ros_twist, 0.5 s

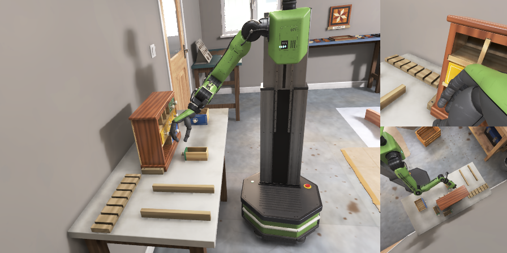R 520 -451 138, 43 3 -90, 33 -93 13, 20, tips 15 29 124, 21 64 125, 4 64 125, -13 64 122. Base. Camera 1457 -80 663, -86 -29 -42, -27 96 -11

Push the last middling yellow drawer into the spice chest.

twist: {linear: {x: 0.001, y: -0.005, z: 0.000}, angular: {x: 0.00, y: 0.00, z: 0.00}}
gripper: {position: 0.019}
thumb: {thumb_x: 0.000, thumb_y: 0.000, thumb_z: 0.000}
index: {index_x: 0.000, index_y: 0.000, index_z: 0.000}
middle: {middle_x: 0.000, middle_y: -0.001, middle_z: 0.000}
ring: {ring_x: 0.000, ring_y: 0.000, ring_z: 0.000}
cmd_vel: {linear: {x: 0.000, y: 0.000}, angular: {z: 0.000}}
